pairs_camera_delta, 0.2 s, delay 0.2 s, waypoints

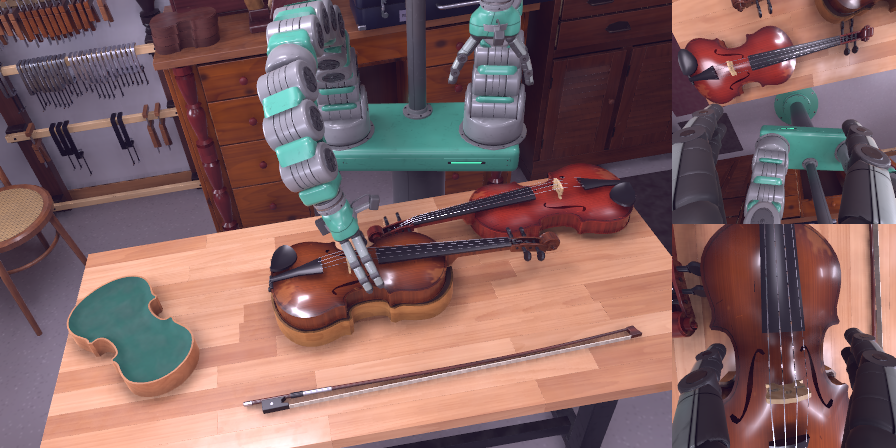R 62 73 1203, 46 73 51, 10 52 -84, 126, tips 0 -75 146, 12 74 147, -12 74 147. L 312 -298 1222, 11 73 67, -98 -2 17, 126, tips 0 75 145, 12 -74 147, -12 -74 147. Camera 969, -11 -73 -67

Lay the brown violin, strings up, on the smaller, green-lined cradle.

R: position x=+3 y=+24 z=+22 rotation rx=+0.1 ry=+0.0 rz=+0.7 thumb thumb_x=+0 thumb_y=+0 thumb_z=+0 index index_x=+0 index_y=+0 index_z=+0 middle middle_x=+0 middle_y=+0 middle_z=+0 | L: position x=+0 y=+0 z=+0
